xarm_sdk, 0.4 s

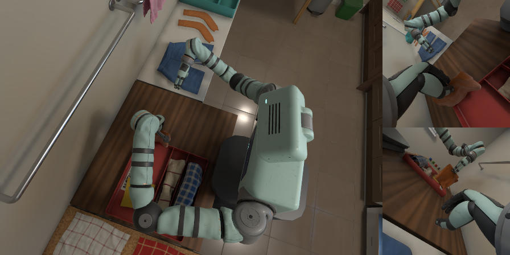R 486 -300 91, 9 39 -92, 14 91 40, 23, tips 13 22 104, 17 57 105, 3 57 106. L 478 -5 183, 0 21 -98, 0 98 21, 0, tips 13 -33 104, 18 -46 104, 3 -46 104. Base. Camera 315 278 1024, 4 -38 -92, -95 -31 8
right.set_servo_cartesian([486.4, -299.9, 91.5, 156.7, 1.4, 170.8])
right.set_gripper_position(239)
right.move_thumb(12.8, 21.6, 104.3)
right.move_index(17.4, 56.7, 105.4)
right.move_middle(3.5, 57.0, 105.5)
left.set_servo_cartesian([478.2, -5.0, 182.6, 167.7, 0.1, -179.9])
left.set_gripper_position(2)
left.move_thumb(13.4, -33.1, 103.5)
left.move_index(17.7, -45.7, 104.3)
left.move_middle(3.3, -46.0, 104.3)
base.move(0.0, 0.0, 0.0)

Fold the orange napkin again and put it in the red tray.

right.set_servo_cartesian([486.6, -300.0, 91.3, 156.7, 1.4, 170.8])
right.set_gripper_position(240)
right.move_thumb(12.7, 21.5, 104.3)
right.move_index(17.8, 57.5, 105.2)
right.move_middle(3.0, 56.9, 105.0)
left.set_servo_cartesian([481.2, 41.6, 178.4, 160.3, 0.0, -180.1])
left.set_gripper_position(0)
left.move_thumb(14.1, -43.8, 99.6)
left.move_index(16.7, -39.7, 102.5)
left.move_middle(3.6, -44.2, 103.6)
base.move(0.2, 0.0, 0.0)
